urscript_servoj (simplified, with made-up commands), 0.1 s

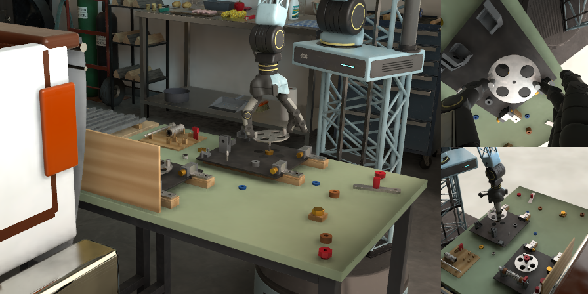R joints -11 33 6 128 -1 23 -138, 514 153 107, -8 3 -100, -90 42 9, 102, tips 0 -64 176, 30 99 175, 0 61 178, -30 99 175. Torso joints 571. Base. Camera 1804 1549 674, -59 -75 -32, -79 61 2
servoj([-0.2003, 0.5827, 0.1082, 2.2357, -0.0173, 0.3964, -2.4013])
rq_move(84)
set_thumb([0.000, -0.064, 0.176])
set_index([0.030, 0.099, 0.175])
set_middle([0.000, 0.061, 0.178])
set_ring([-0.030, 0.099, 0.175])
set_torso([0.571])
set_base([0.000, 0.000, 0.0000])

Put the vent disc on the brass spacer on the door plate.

servoj([-0.1995, 0.5880, 0.1079, 2.2334, -0.0188, 0.3938, -2.4013])
rq_move(109)
set_thumb([0.000, -0.048, 0.176])
set_index([0.030, 0.098, 0.175])
set_middle([0.000, 0.037, 0.177])
